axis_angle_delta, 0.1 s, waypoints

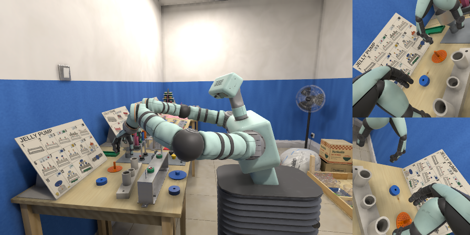R 657 68 179, 0 0 -100, 83 55 0, 59, tips 13 5 104, 18 75 106, 4 77 105. L 635 221 178, 0 0 -100, -96 28 0, 63, tips 13 -1 105, 18 -77 106, 4 -77 105. Base. Camera 286 951 467, 15 -97 -18, -99 -15 -2

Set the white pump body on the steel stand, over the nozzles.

right position: 0.0 0.0 -5.7; rotation: 0.02 0.08 1.00 0.7; gripper: 5.2; thumb: 0.0 0.3 0.0; index: 0.0 -0.3 0.0; middle: 0.0 -0.5 0.0
left position: -0.1 0.1 -5.7; rotation: -0.81 0.54 0.24 0.8; gripper: 4.9; thumb: 0.0 -1.0 0.0; index: 0.0 0.7 0.0; middle: 0.0 0.4 0.0
base: 0.0 0.0 0.0
